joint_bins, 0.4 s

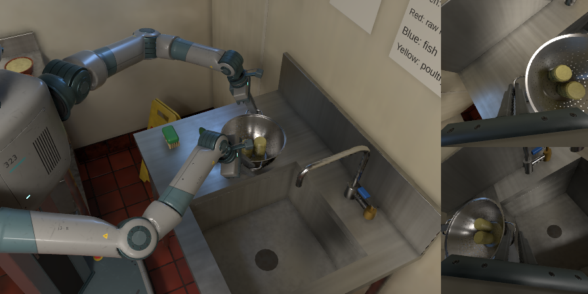R joints 62 -21 -74 66 39 -70 -109, 594 390 1017, 34 45 -82, 25 -89 -38, 19. L joints -5 73 6 102 -120 76 26, 521 676 1010, 34 18 -92, 28 -96 -8, 6. Torso joints 841. Camera 788 -433 2058, -23 63 -74, 94 35 0

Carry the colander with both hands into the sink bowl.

134 127 118 122 137 136 132 38 128 128 128 128 128 128 128 0 127
